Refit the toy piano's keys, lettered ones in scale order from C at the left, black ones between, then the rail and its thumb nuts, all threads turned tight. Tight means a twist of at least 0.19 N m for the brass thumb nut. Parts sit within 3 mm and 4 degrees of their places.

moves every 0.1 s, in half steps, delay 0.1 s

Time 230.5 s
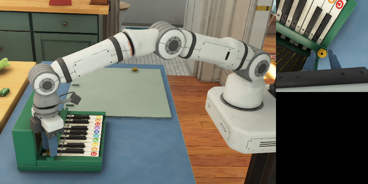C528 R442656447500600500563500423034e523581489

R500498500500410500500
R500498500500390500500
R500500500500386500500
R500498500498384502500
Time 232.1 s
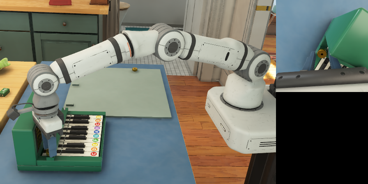C528 R442656447500600501442500581034e523582489

R500500500498386500500
R500500502500386502500
R500500500500384502500
R502498500500384502500
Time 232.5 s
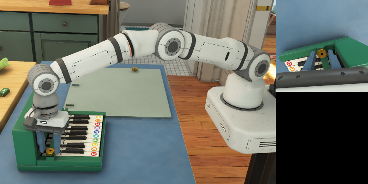C528 R442656447500600501400500501034e523582489

R500500500500384502500
R500498500498384500500
R500500500500384500500
R500500500500384502500
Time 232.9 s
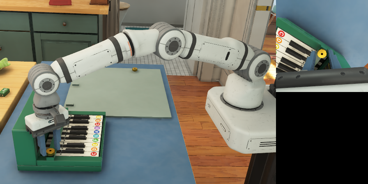C528 R443656447500600500426500433034e523582489

R500500500500392502500
R502498500500432500500
R500500500500474500500
hold
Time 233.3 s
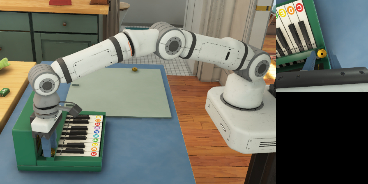C528 R442656447500600500489500401034e523581489

hold
R502500500500500500466
hold
hold
hold
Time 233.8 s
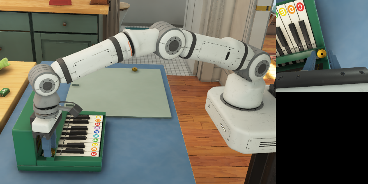C528 R443656446499600500490500400028e524581489

hold
hold
R500498500500508500500
R500498500500548498500
